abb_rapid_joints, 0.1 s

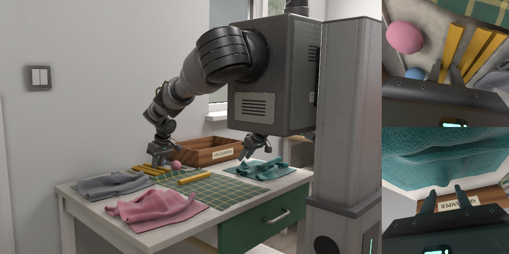R joints 10 35 -4 118 -83 -60 102, 490 -352 44, 58 0 -82, -1 100 0, 45. L joints 68 -16 -54 14 -51 -48 94, 688 3 19, 27 3 -96, -9 100 1, 22. Torso joints 754. Base. Camera -420 796 410, 74 -66 -15, -67 -74 0
T_ROB_R: MoveAbsJ [10.0,35.1,-3.5,117.8,-83.4,-60.1,102.2], vmax, fine, tool0;
T_ROB_R: g_MoveTo 45.2;
T_ROB_L: MoveAbsJ [67.8,-15.6,-53.9,13.5,-51.1,-47.8,94.4], vmax, fine, tool0;
T_ROB_L: g_MoveTo 21.9;
Set_torso [754.0];
Set_base [0.0,0.0,0.0];

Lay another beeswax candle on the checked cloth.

T_ROB_L: MoveAbsJ [68.0,-15.5,-54.1,14.0,-51.8,-47.9,95.2], vmax, fine, tool0;
T_ROB_L: g_MoveTo 0.0;
